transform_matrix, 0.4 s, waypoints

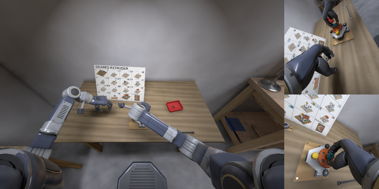R 468 3 101, 0 1 -100, 94 -35 0, 22, tips 15 28 124, 24 64 125, 6 66 125, -10 42 56, -22 42 51. L 477 259 127, 0 0 -100, -35 94 0, 39, tips 15 -20 124, 24 -74 125, 6 -73 125, -10 -40 66, -22 -39 60. Base. Head 0 50. Camera 111 1 733, 64 0 -77, 0 -100 0
right matrix: 0.351 0.936 0.001 0.468 0.936 -0.351 0.006 0.003 0.006 -0.002 -1.000 0.101; gripper: 0.022; thumb: 0.015 0.028 0.124; index: 0.024 0.064 0.125; middle: 0.006 0.066 0.125; ring: -0.010 0.042 0.056; little: -0.022 0.042 0.051
left matrix: -0.936 -0.351 0.004 0.477 -0.351 0.936 0.004 0.259 -0.005 0.002 -1.000 0.127; gripper: 0.039; thumb: 0.015 -0.020 0.124; index: 0.024 -0.074 0.125; middle: 0.006 -0.073 0.125; ring: -0.010 -0.040 0.066; little: -0.022 -0.039 0.060
base: 0.000 0.000 0.000
head: 0.000 0.873

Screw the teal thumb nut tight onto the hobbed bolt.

right matrix: 0.714 0.700 0.002 0.468 0.700 -0.714 -0.003 0.004 -0.001 0.004 -1.000 0.101; gripper: 0.007; thumb: 0.017 0.036 0.122; index: 0.023 0.060 0.124; middle: 0.005 0.060 0.123; ring: -0.011 0.043 0.056; little: -0.021 0.042 0.051
left matrix: -0.936 -0.351 0.004 0.477 -0.351 0.936 0.003 0.260 -0.004 0.001 -1.000 0.127; little: -0.021 -0.039 0.059
